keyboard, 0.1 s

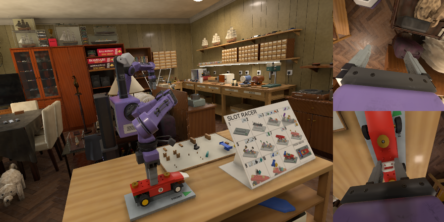R -90 400 591, 0 100 0, 37 -1 -93, 33. L -155 204 1831, 0 100 0, -40 0 92, 94. Base. Camera 492, -2 24 97, 100 9 0

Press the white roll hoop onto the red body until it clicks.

R> z10
